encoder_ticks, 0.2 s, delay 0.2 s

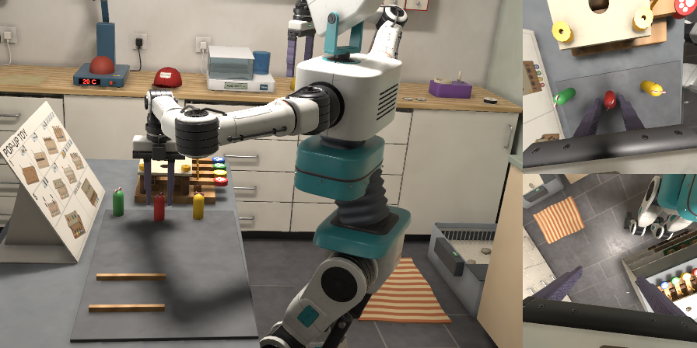R joints -9 118 35 107 -56 103 -148, 346 -372 312, 0 0 -100, 0 100 0, 128. L joints 84 70 -87 114 -93 89 -13, 404 333 64, -1 0 -100, -84 -55 0, 42. Torso joints 340. Base. Camera -463 1535 693, 41 -84 -35, -89 -46 7
1945,3387,2444,3266,1413,3217,361,128,3004,2845,1058,3341,994,3057,1898,42,340,0,0,2048

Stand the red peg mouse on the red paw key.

1945,3387,2444,3266,1413,3217,361,128,2997,2846,1056,3341,987,3048,1897,2,340,0,0,2048
